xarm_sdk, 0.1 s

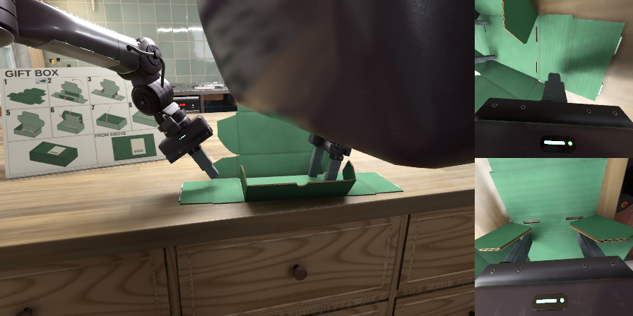R 449 -192 16, 5 20 -98, -97 22 0, 79. L 530 37 34, -13 -53 -83, 18 81 -55, 0. Base. Camera -106 181 268, 91 -29 -30, -31 -95 -2
right.set_servo_cartesian([448.6, -191.6, 16.3, -179.9, 11.8, -102.9])
right.set_gripper_position(612)
left.set_servo_cartesian([530.2, 36.6, 33.5, -146.6, -0.4, 167.1])
left.set_gripper_position(0)
base.move(0.0, 0.0, 0.0)

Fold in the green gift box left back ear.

right.set_servo_cartesian([447.2, -190.7, 3.6, -179.9, 12.0, -102.6])
right.set_gripper_position(616)
left.set_servo_cartesian([573.7, 47.3, 27.6, -144.8, -0.5, 167.3])
left.set_gripper_position(1)
base.move(0.0, 0.1, 0.0)
